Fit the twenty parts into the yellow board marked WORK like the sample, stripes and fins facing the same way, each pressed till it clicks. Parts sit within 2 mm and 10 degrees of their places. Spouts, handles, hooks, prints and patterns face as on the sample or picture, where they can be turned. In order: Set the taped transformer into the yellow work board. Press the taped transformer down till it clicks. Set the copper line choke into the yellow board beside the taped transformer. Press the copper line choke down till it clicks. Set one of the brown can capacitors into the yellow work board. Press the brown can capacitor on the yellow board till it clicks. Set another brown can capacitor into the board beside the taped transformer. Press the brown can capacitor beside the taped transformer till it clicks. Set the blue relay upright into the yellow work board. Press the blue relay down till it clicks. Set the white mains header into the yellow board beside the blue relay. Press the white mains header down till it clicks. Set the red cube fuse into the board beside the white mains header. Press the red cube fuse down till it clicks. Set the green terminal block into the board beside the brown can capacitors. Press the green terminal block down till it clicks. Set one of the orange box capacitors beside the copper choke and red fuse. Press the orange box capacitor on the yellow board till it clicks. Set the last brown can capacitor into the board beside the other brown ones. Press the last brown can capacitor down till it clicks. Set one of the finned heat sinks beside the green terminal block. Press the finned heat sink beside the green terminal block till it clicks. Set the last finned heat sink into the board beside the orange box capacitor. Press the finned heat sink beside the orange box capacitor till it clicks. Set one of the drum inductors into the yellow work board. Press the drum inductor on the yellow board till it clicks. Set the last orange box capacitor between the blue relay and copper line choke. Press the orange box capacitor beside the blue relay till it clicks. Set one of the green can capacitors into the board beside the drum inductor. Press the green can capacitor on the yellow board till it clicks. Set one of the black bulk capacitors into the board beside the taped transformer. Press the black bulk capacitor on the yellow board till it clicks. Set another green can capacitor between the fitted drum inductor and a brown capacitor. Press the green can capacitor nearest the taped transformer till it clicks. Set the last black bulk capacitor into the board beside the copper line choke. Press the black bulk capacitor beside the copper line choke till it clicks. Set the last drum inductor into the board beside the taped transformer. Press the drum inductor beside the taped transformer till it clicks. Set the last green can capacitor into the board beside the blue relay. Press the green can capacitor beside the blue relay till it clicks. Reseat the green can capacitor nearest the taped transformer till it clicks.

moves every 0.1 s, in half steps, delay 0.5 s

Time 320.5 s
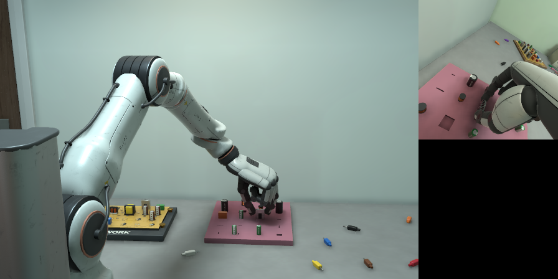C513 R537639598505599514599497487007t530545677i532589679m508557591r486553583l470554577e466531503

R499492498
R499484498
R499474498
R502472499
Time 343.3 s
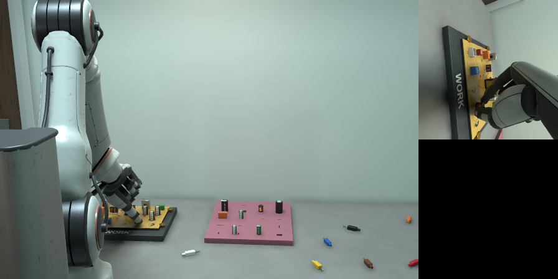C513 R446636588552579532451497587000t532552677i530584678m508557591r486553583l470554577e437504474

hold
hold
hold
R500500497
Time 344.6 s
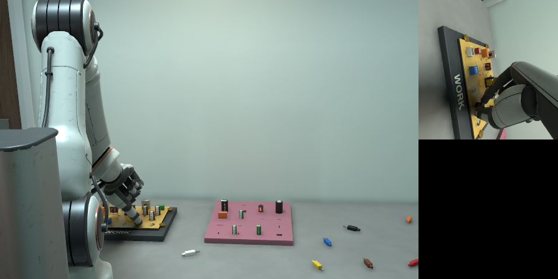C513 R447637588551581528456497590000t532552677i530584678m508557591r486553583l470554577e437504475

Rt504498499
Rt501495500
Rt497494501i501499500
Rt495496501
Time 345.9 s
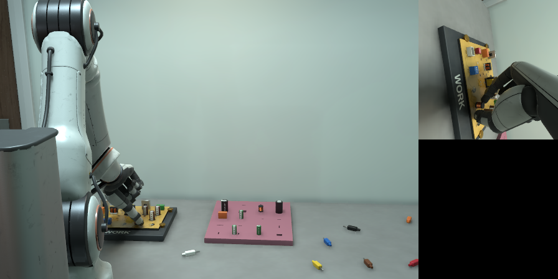C513 R447637588551581528456497590005t530545677i530586678m508557591r486553583l470554577e437504475

R503482510488498523500
R503488510488500523500
R502494506491500518500
R503496503495502509500
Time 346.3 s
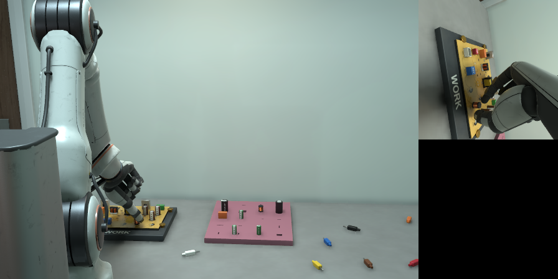C513 R447633588551581528456496590005t530546677i530586678m508557591r486553583l470554577e437502472

hold
R500498500500500503500
hold
R500498497
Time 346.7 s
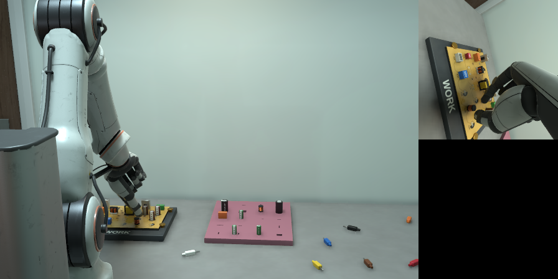C513 R446630589539590522456497590005t530546677i530586678m508557591r486553583l470554577e440502471

hold
hold
R496496501506500498500
R497494503509504495500
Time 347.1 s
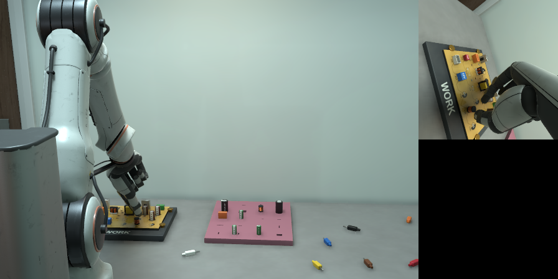C513 R447631590536591520457498590005t530546677i530586678m508557591r486553583l470554577e441502472

R500496500506506492500
R503498500501504489500
R500500500495502488500
R498500501492500491500
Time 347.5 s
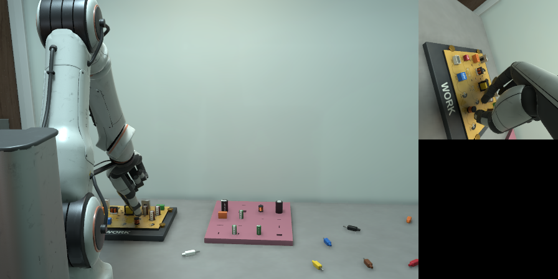C513 R446630590536591520457497590005t530546677i530586678m508557591r486553583l470554577e440502472

R498500501491496492500
R497500500492494494500
R496500501492494496500
R497500503492494499500
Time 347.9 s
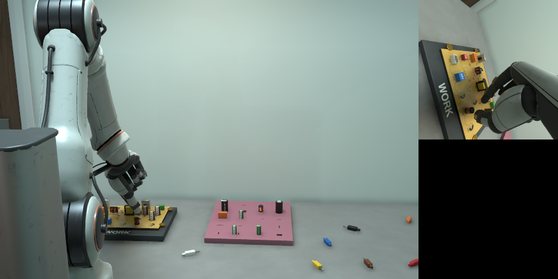C513 R446630591542588522459497591005t530546677i530586678m508557591r486553583l470554577e439503472

R501500504492498499500
R501498504490500501500
R498500504487500503500
R500500503487500506500
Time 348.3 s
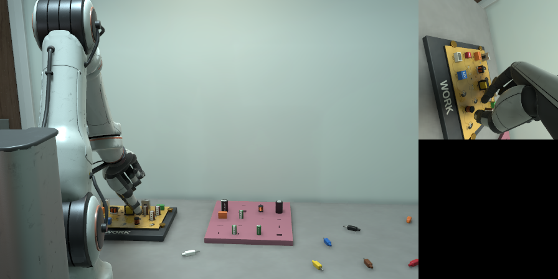C513 R446630591547587518457505590005t530546677i530586678m508557591r486553583l470554577e438503474

R500502503488500507500
R503500503489498512500
R504500502489498517500
R504500502490498522500
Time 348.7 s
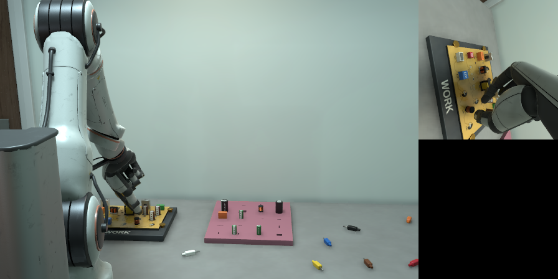C513 R446630592547588512456512589005t530546677i530586678m508557591r486553583l470554577e438505477

R504500502492498525500
R505498503495498528500
R507498502497498531500
R508498501501498536500
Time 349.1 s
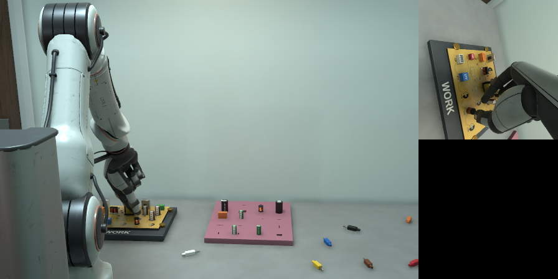C513 R445631593540591503454517587005t530546677i530586678m508557591r486553583l470554577e440506480

R510498497507498539500
R510496499509498532500
hold
hold
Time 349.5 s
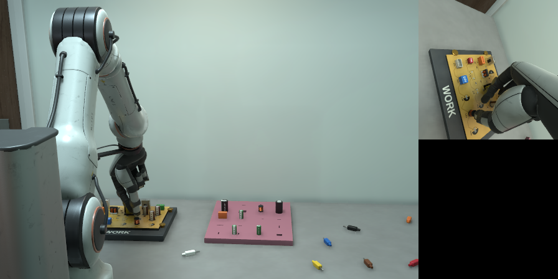C513 R445632593523597498450513585005t530546677i530586678m508557591r486553583l470554577e445508483

hold
hold
hold
hold
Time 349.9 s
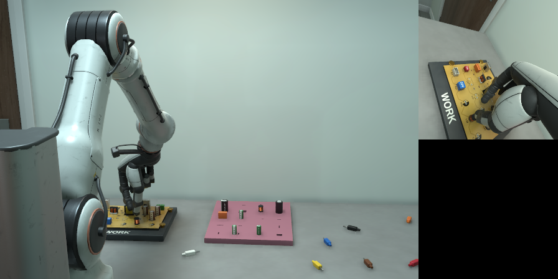C513 R445632594500600502446498584005t530545677i530586678m508557591r486553583l470554577e450510484

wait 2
R502502496
R502506496498502501500
R502508496
R502508499
R500510497
R500512497
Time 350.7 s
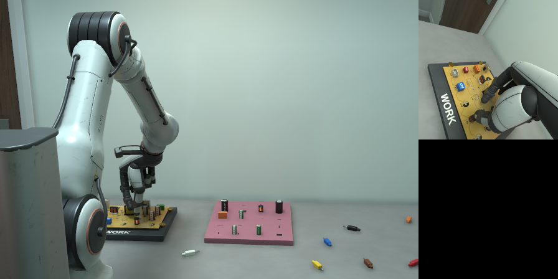C513 R445632594499600502447498585005t530545677i530586678m508557591r486553583l470554577e450510484

R499520496t499500500
R498526494t498500500
R498532494t498500500
R498540494t499499501
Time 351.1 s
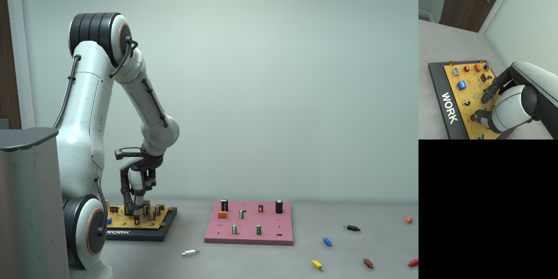C513 R446634594499600501447498585005t530545677i530586678m508557591r486553583l470554577e450510485

R498540494t501497502
Rt501495502
Rt501492503
Rt500489503
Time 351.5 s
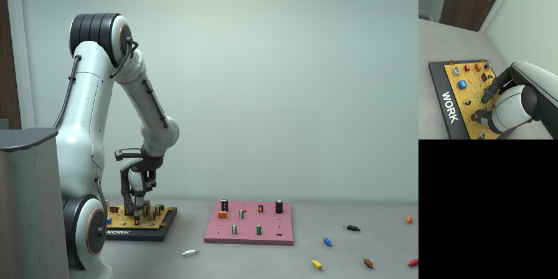C513 R446634593499600501448499585004t529547677i530586678m508557591r486553583l470554577e450511486

R495538494t500487504
R495526494t500485504
R498512494504498502500t500483504
R507490496504494502500t500481503
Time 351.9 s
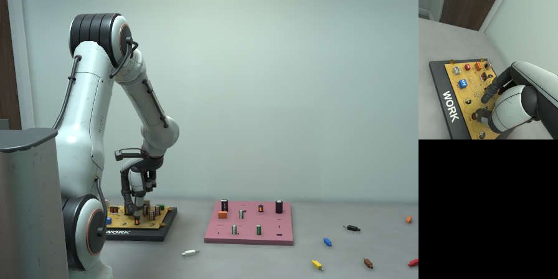C513 R446634593500600500448500585002t530548676i530586678m508557591r486553583l470554577e450511486

R524468498504488499500t500480501
R553456508507480496500t500499499
R580462511508470494500t500512498
R592478514508466494500t500515498
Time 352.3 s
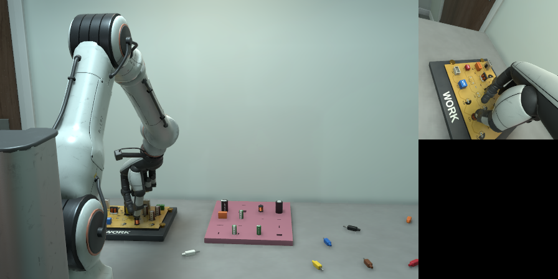C513 R445634593500600500448500585003t529547678i530586678m508557591r486553583l470554577e450511485

R592484514508466494500
R594490513509466492500t500505499
R592494514509466492500
R592496514509464495500
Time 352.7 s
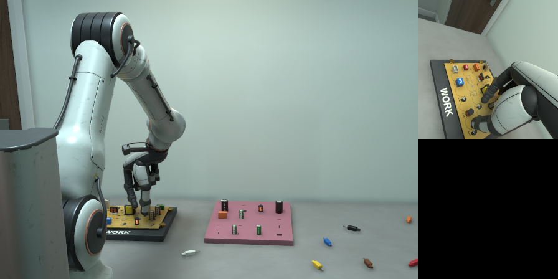C513 R453628594502600504438498578019t529532679i530586678m508557591r486553583l470554577e454511485

R591498512509466495500
R594500513509466495500
R591504512509466495500
R586510512507468496500
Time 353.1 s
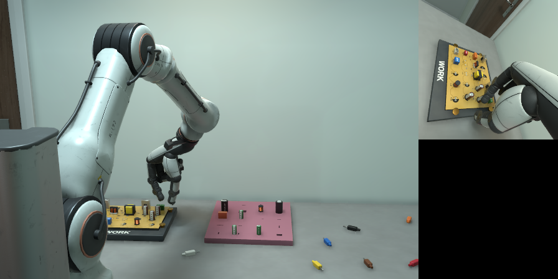C513 R474625598506599511419498559006t529545678i530586678m508557591r486553583l470554577e465518491

R573512512509472498500
R557518509506480498500
R542520507503486497500
R524520504503490497500
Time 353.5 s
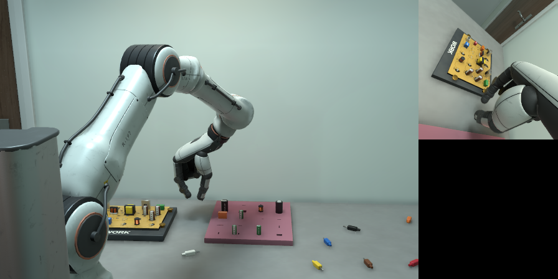C513 R494625601505598520406497535005t529545678i530586678m508557591r486553583l470554577e476532498

R510518502
R502510499
hold
hold
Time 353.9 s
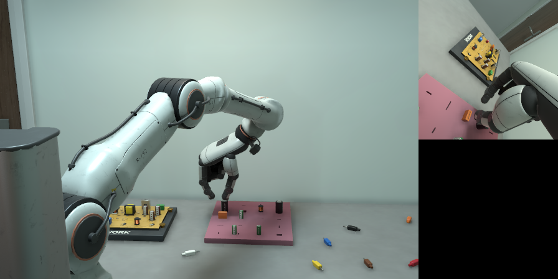C513 R509628604502597526401497516005t529545678i530586678m508557591r486553583l470554577e485549503

R499498498
hold
hold
hold
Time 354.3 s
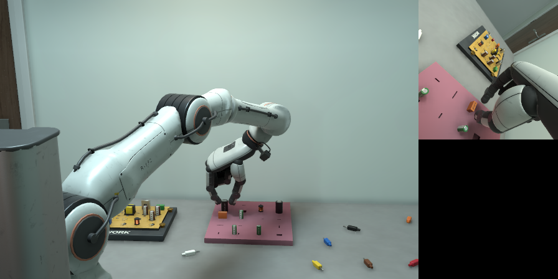C513 R511631605501596527401498513005t529545678i530586678m508557591r486553583l470554577e486552504

R497498500
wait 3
Rt500495500i500505500
hold
hold
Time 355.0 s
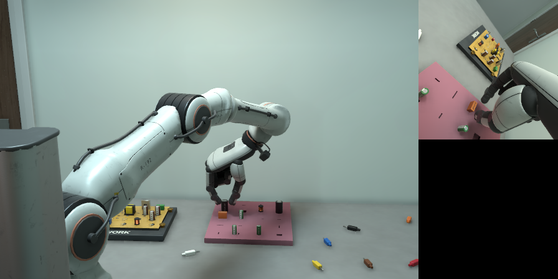C513 R511631605502596527401498513005t529545678i530586678m508557591r486553583l470554577e486552504

hold
hold
hold
hold
hold
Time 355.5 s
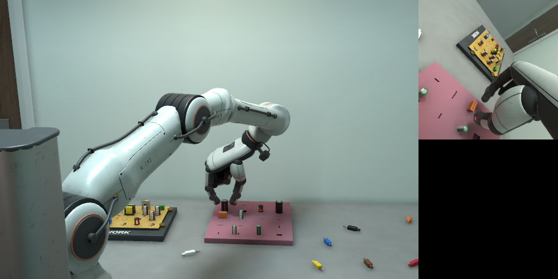C513 R511631605502596527401498513013t529540678i530591678m508557591r486553583l470554577e486552504

hold
R493510498
R487524497
R489536496
R496536498
R499528498
R499516498
hold
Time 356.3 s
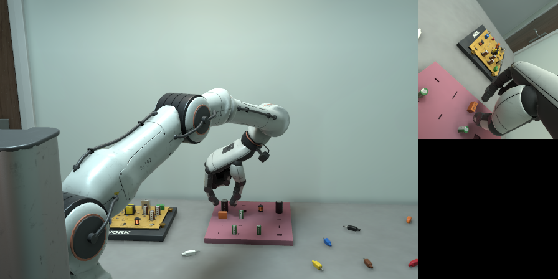C513 R510634605502596527401498513013t529540678i530591678m508557591r486553583l470554577e486551504

hold
hold
hold
Rt500505500i500498500
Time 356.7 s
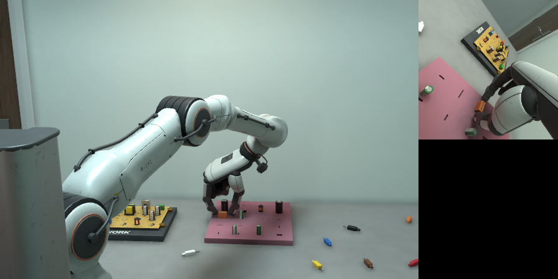C513 R510640605502596527401498513013t529540678i530591678m508557591r486553583l470554577e486553505

hold
Ri501497500
Rt500503499
Rt501503499
Rt501502499i500498500
Rt501503499
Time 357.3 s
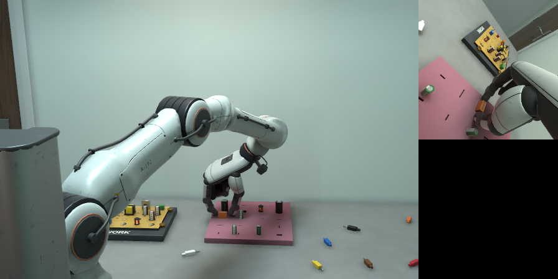C513 R510641605502596527401498513010t529542678i530590678m508557591r486553583l470554577e486553505

Rt501503499
Rt501505499
hold
hold
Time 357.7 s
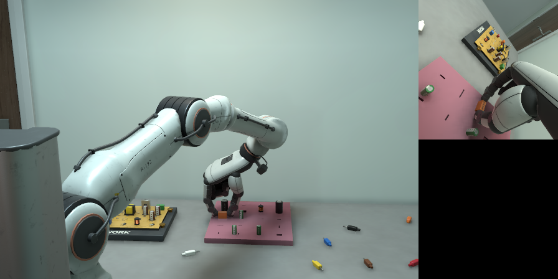C513 R510641605502596527401498513007t530545677i531590679m508557591r486553583l470554577e486553505

R499492498
R499486498
R499476498
R497472497
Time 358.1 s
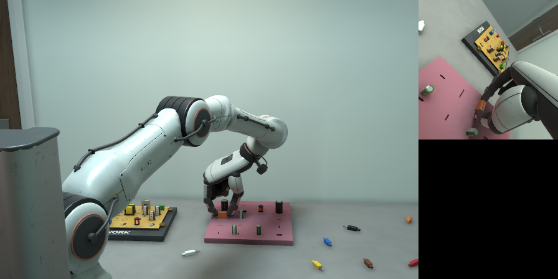C513 R510640605502596527401498513007t530546677i531590679m508557591r486553583l470554577e486553505

R499480498
R499492498
R500498497498500501500
hold
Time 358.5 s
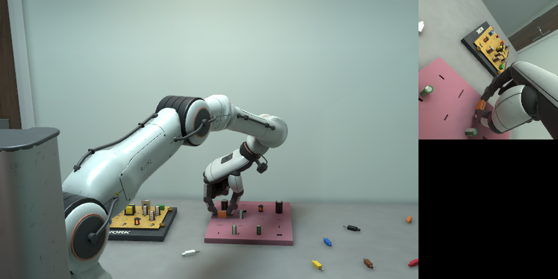C513 R510639605502596527401498513006t531546677i531590679m508557591r486553583l470554577e486552505

R499498498
hold
hold
hold
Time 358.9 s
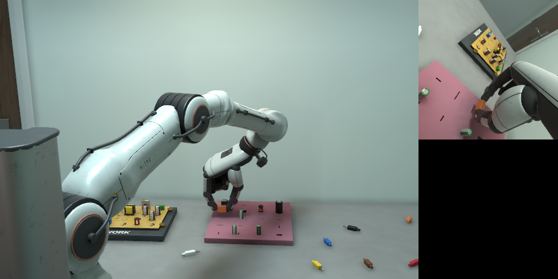C513 R510636605502596527401498513006t531546677i531590679m508557591r486553583l470554577e486552505

hold
hold
hold
hold
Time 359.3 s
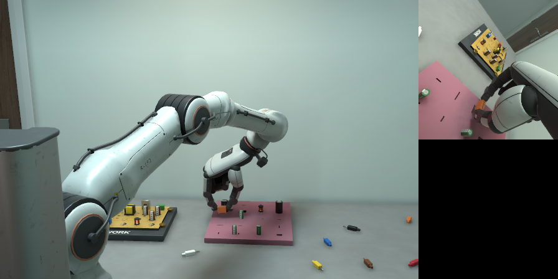C513 R510636605501596526401498513006t531546677i531590679m508557591r486553583l470554577e486552505

R499484498
R496468498
R479456497
R455456496501500502500
R425464495501498502500
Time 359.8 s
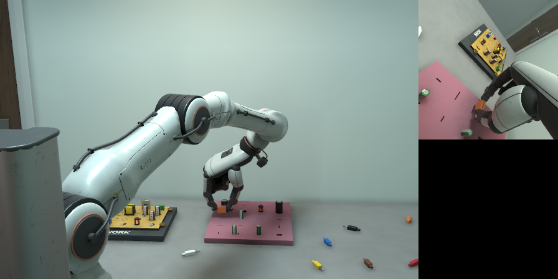C513 R510636605501596526401498513006t531546677i531590679m508557591r486553583l470554577e486552505

R407474495500498503500
R394482495500498503500
R391488495500498503500
R388492494501496504500
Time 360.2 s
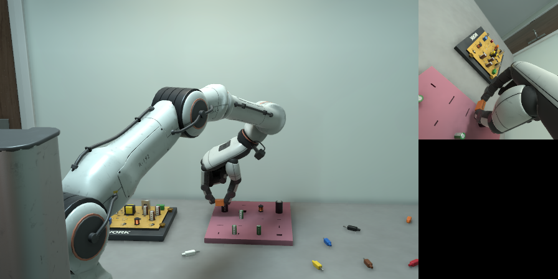C513 R505628605501596527401497513006t531546677i531590679m508557591r486553583l470554577e483545503

R390494493501496504500
R393496493500498506500
R391496495500498506500
R391496495501498504500
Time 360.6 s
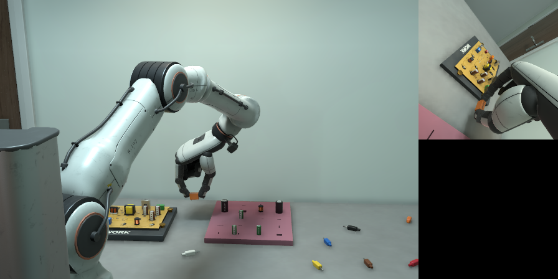C513 R483624604499596527401496512006t531546677i531590679m508557591r486553583l470554577e472531500

R394498495501496504500
R396502494
R398508494501498504500
R410516495501498504500
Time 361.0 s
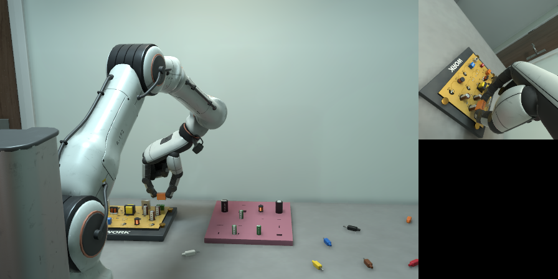C513 R458624603496596527401493510006t531546677i531590679m508557591r486553583l470554577e462524498

R429526497501498504500
R459534498
R482540497
R497534497
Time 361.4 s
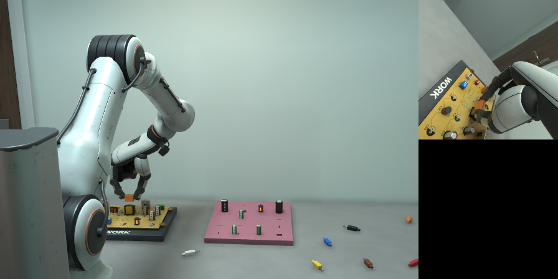C513 R435624602494596527401491508006t531546677i531590679m508557591r486553583l470554577e453520496

R500524497
R502510499
hold
hold
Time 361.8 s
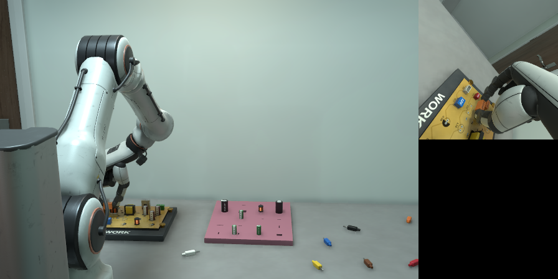C513 R424632602492596527401490508006t531546677i531590679m508557591r486553583l470554577e449521498

hold
hold
hold
R503496497
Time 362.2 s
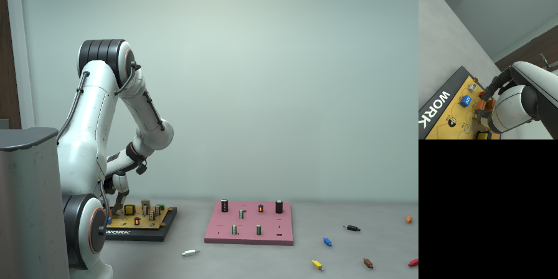C513 R424635602492596527401489507006t531546677i531590679m508557591r486553583l470554577e449523500

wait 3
R502502499
R502504499502498499500
R502504499
R502502499
R500502497
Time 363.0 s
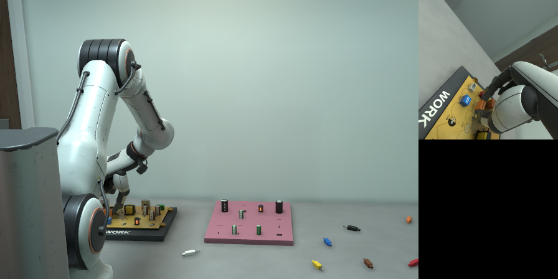C513 R424635602492596527401489507006t531546677i531590679m508557591r486553583l470554577e449523499

R500502497
hold
hold
Rt499499500
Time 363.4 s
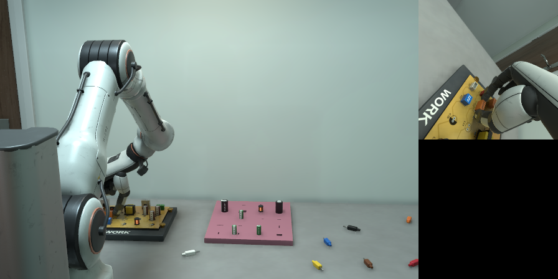C513 R424636602492596528401490506006t531546677i531590679m508557591r486553583l470554577e449523500

Rt499498501
Rt502494500i499503500
Ri499503500
R502500499t503497499
Rt501497500i499502500
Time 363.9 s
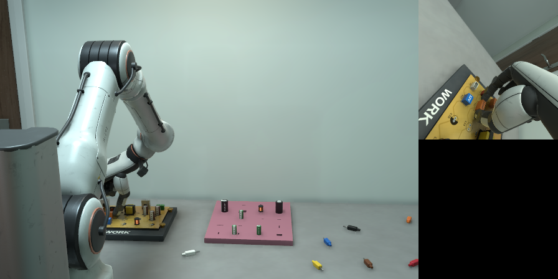C513 R424637602492596528401490506006t531546677i531590679m508557591r486553583l470554577e449523500

Rt498499500i499501500
hold
Ri500499499
Rt499500500
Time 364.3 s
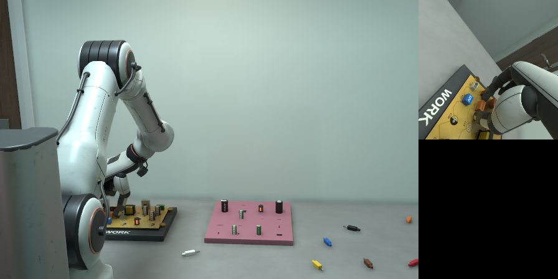C513 R424637602492596528401490506013t532541677i530593679m508557591r486553583l470554577e449523500

hold
Ri500499500
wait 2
R502488499
R500478500497500500500
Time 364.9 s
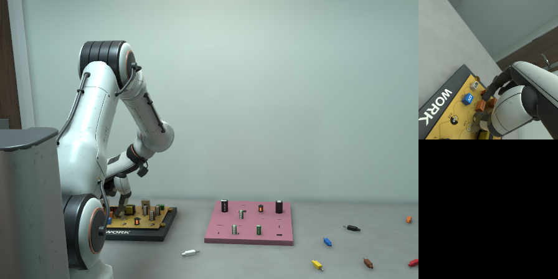C513 R424637602492596528401490506014t530540677i530592678m508557591r486553583l470554577e449523500

R498474501492500499500
R494478502486498499500
R483484504479498497500
R474492506473498496500
R468500506472498495500
R470504504475498495500
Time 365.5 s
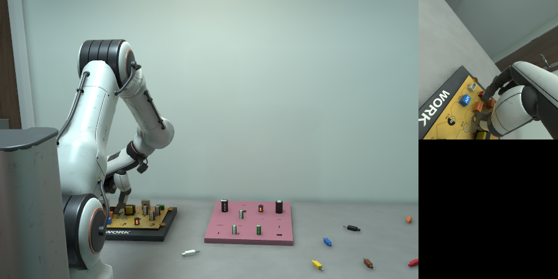C513 R424634602492596525401490507013t530540677i530592678m508557591r486553583l470554577e449523500

R481504503485500497500
R494506500
R502510499501500502500
R503514497
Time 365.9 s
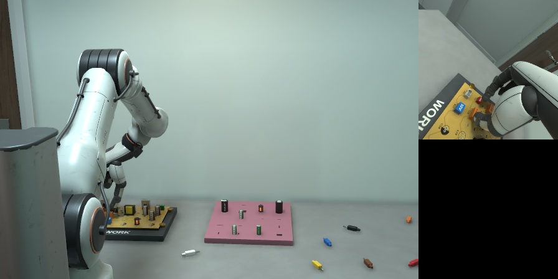C513 R419632603495600507400494507013t530540677i530592678m508557591r486553583l470554577e446530506

R503518497t499500501
R503524497t497499502
R503532497t496498502
R502540496t496495502
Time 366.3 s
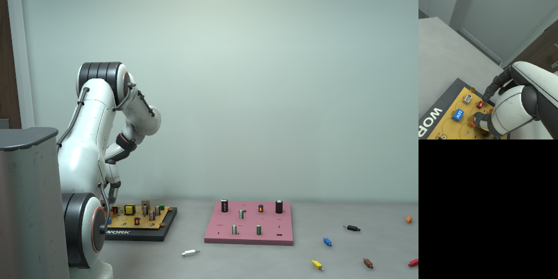C513 R417634603496600500400496507013t530540677i530592678m508557591r486553583l470554577e445535509

Rt496491502
R500542497t497487502
Rt499484502
Rt500482502
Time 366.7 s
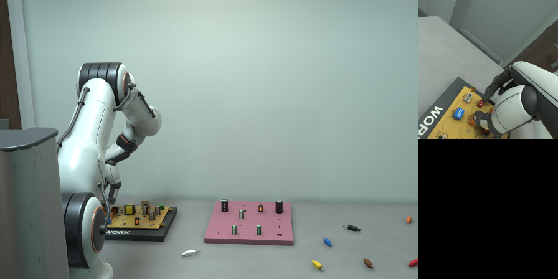C513 R418634603497600500400497507010t531543677i530592678m508557591r486553583l470554577e445535510

R503538495t500480502
R505526493t500480503
R508512494t500482503
R524490491501502504500t500484503
